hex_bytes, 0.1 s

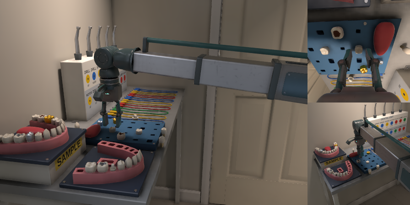R -150 331 840, 0 100 0, -98 0 19, 35. Base. Camera 1241, 0 30 96, 100 1 0

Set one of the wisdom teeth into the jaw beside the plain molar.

7FF800826800800800A17800800800
